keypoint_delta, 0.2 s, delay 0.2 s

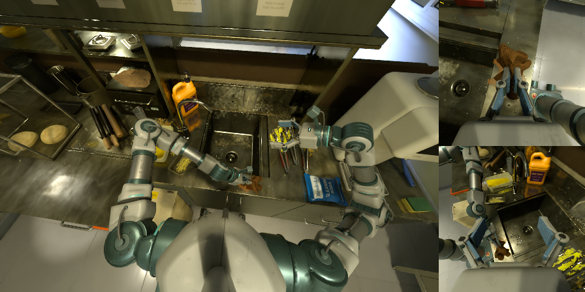R 202 434 316, -78 47 41, 47 1 88, 96. L 148 743 238, 70 71 3, 4 0 -100, 5. Base. Camera 1666, 0 85 52, 100 0 0

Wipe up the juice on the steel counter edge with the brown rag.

R499500500 L498546500500499496500499505 B500500500
